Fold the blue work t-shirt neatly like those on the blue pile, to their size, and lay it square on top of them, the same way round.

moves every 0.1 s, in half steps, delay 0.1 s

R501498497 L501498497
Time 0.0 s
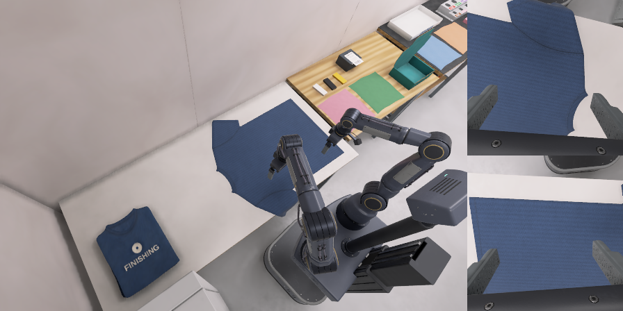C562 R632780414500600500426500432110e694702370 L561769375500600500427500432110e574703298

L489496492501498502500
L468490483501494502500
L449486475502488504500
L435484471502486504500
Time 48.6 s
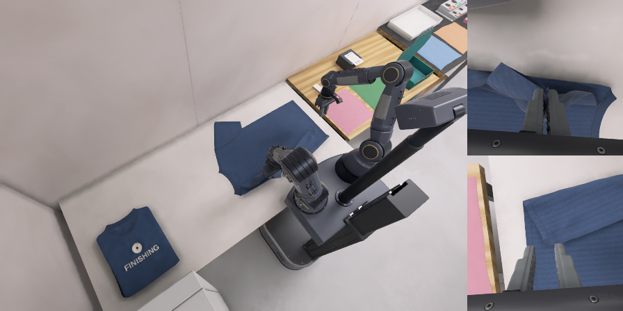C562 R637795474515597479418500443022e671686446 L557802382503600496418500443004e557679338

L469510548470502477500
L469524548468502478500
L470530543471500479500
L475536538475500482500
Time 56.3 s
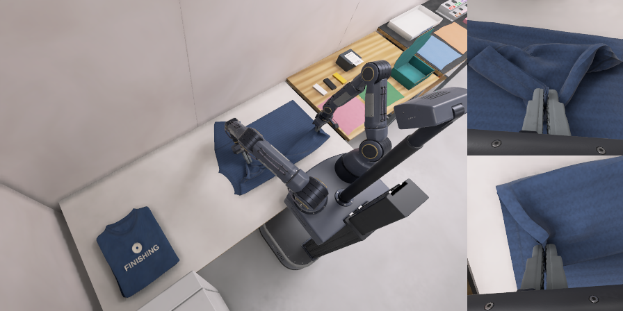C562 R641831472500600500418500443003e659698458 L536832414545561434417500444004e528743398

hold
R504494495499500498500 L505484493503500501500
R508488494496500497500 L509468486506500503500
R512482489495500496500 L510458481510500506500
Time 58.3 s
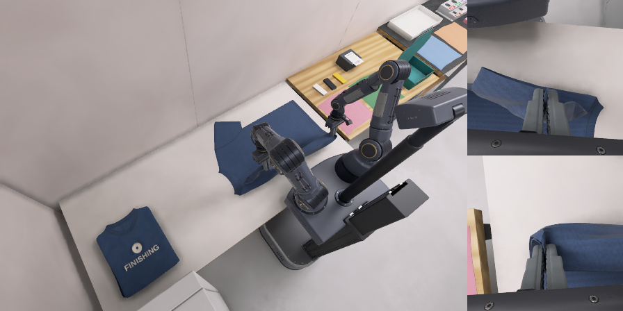C562 R658818455517595475418500443003e672690451 L553789384522592468418500443004e549683347

R524510472499500498500 L527496457510500506500
R521514475 L524502460507502505500
R516512478 L521504466505502504500
R509508486 L514504479504500503500
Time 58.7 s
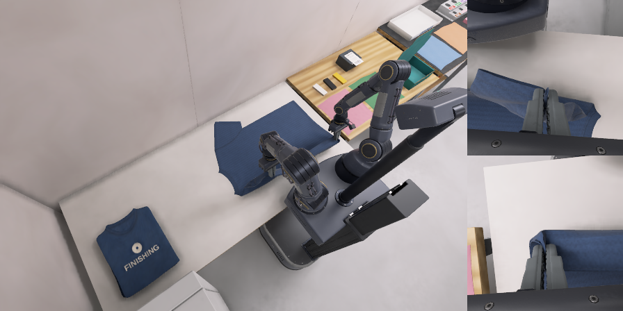C562 R662821449518595474417500444003e672690451 L558788376518595474417500444004e558679336

hold
hold
hold
hold
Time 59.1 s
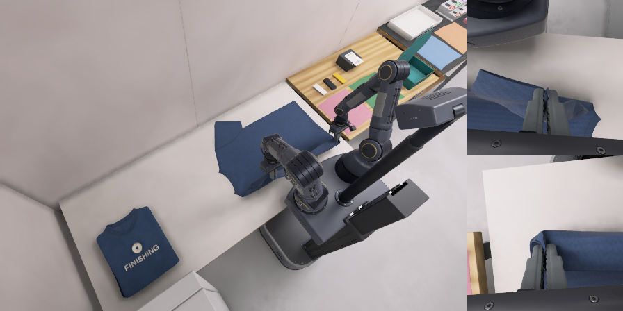C562 R663821448518595474418500443003e672691452 L559789374518595475418500443004e560679334

hold
hold
hold
R501500502503500501500 L493502508496500497500
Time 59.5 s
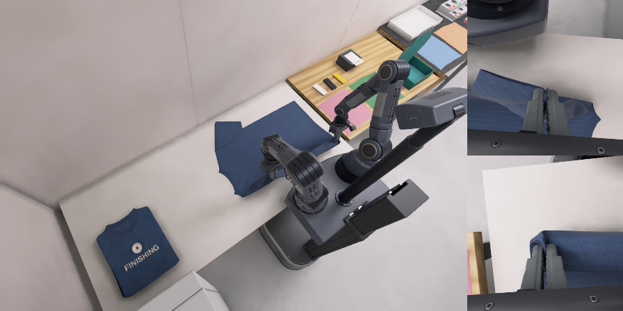C562 R663821448518595474418500443003e672691452 L559789374518595475417500443004e560679334

R498500505504500503500 L484504522494500497500
R493500508504500503500 L477508530491500496500
R493500508505500504500 L476510533490500494500
R494500510506500503500 L476514533489500492500
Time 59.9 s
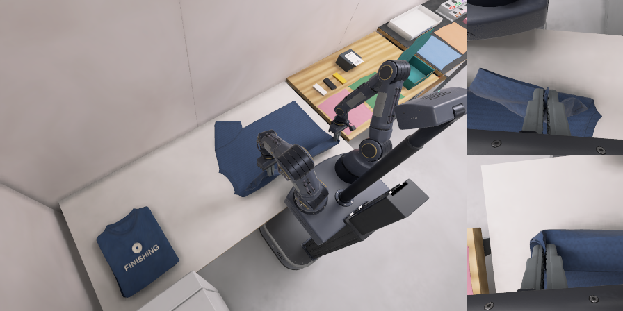C562 R662822450516596476417500443003e672691452 L555790379520593470418500443004e555680340

R496502509506500503500 L476518535489500492500e447532555
R492504511506500503500 L474526536489502492500
R492506511506500503500 L474532536486502491500
R492508511507500505500 L476536535486500491500
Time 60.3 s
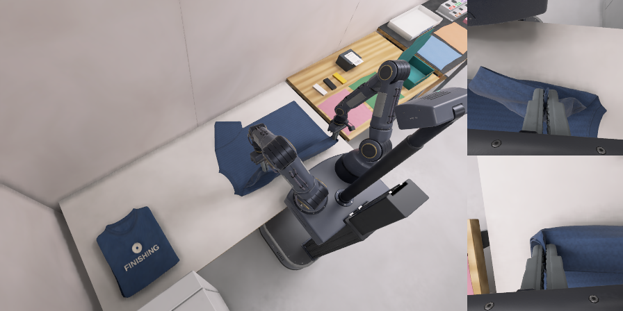C562 R660822452514597481417500444003e672690451 L550795387526589462417500444004e544687352

R492510511507500505500 L477540537486500491500
R494510510507500505500 L476542535486500491500
R492510511507500505500 L474544536486500491500
R492510511507500505500 L474546536486500491500
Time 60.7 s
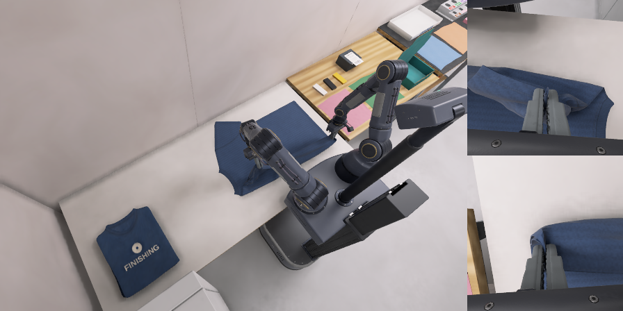C562 R658825455510598486417500444003e670691452 L545803395532582453418500443004e535698366

R491512509507500505500 L477546537486500491500
R491512509507500505500 L477546534486500491500
R491514509508500507500 L478546532488502490500
R493514508507500505500 L479544529489502492500
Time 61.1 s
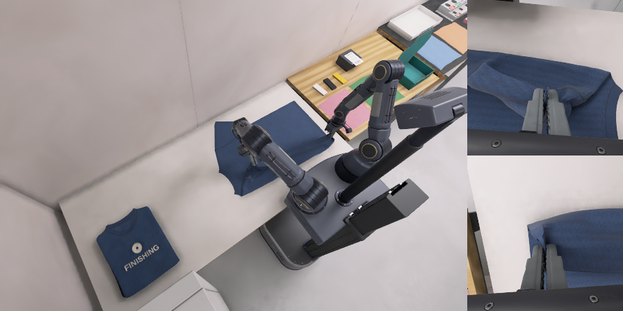C562 R656827457506599491417500444003e668692453 L540813403538574445418500443004e529712379

R495514507507500505500 L481544528489500492500
R493514508507500505500 L483544527490500494500
R495514507506500503500 L483542524490500494500
R494514505506500503500 L487538523490500494500
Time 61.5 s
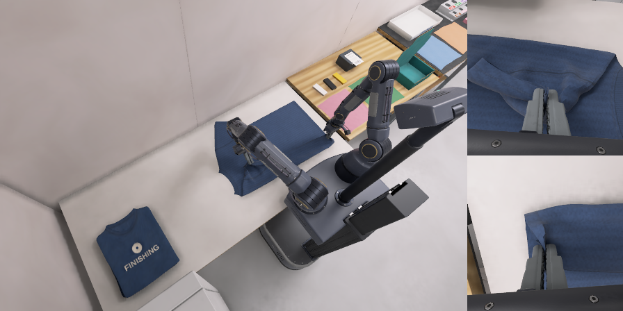C562 R655831459503600496417500444003e665694455 L536823409542568439418500443004e527727389

R494514505506500503500 L488534520490500494500
R496512505 L489530517493500495500
R497508504504500503500 L491524514494500497500
R498504501 L497514506496502497500
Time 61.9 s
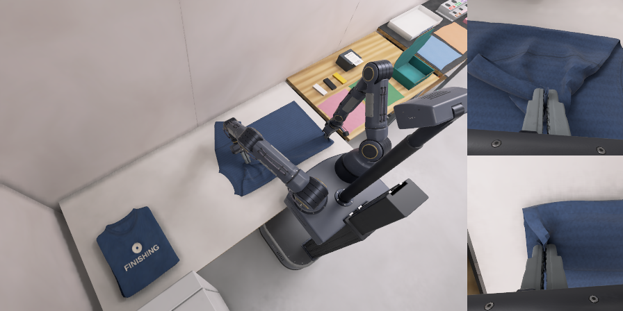C562 R654833461501600499417500444003e660697457 L533830413545562435418500443004e527740396

hold
L499500498
R502500499
hold
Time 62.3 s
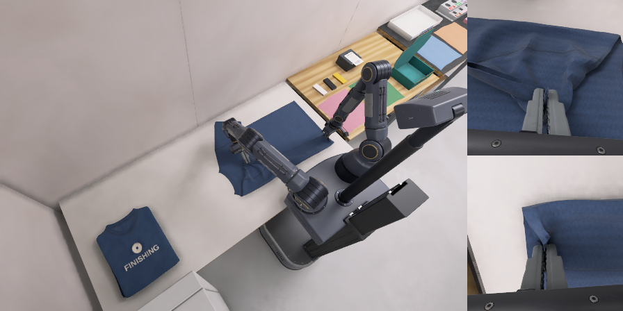C562 R653834461500600500417500444003e659697457 L533831414545560434417500444004e528744397

hold
hold
L502498499
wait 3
R495500507 L496500502499500498500
R488500515 L495502507496500497500
R483504520 L492504511
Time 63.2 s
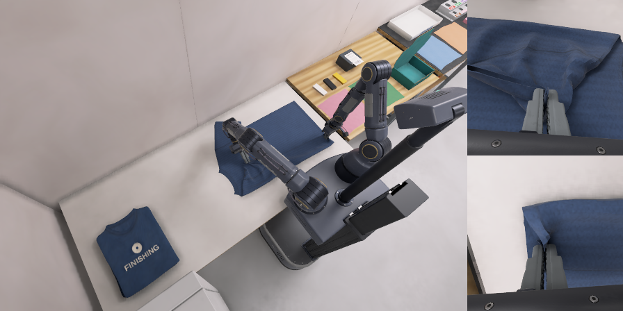C562 R653834461500600500417500444003e659697457 L532831414545560434417500444004e528744398

R485506519 L494504510
R492504511 L496502505
hold
R500498500
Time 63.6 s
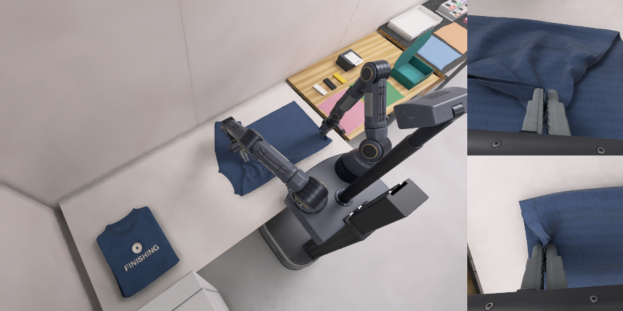C562 R650835465500600500417500444003e659699459 L531832417546559433417500444004e529748399

hold
hold
R502498499500500500527 L502500499500500500536
hold
hold
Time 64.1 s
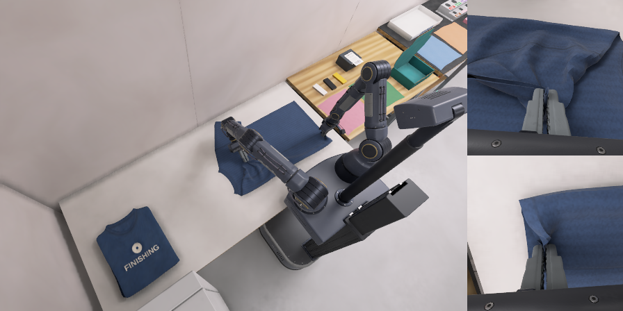C562 R650835465500600500417500444003e659699459 L531832417546559433417500444004e529748400

L501498497
hold
hold
hold
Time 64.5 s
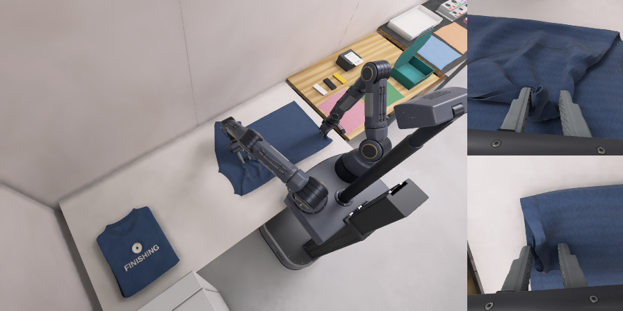C562 R650835465500600500417500444030e660699459 L531832417546559433417500444039e529748399

hold
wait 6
R500490500 L495494507
R500478500 L488486515503500501500
R498462501 L483476524507500505500
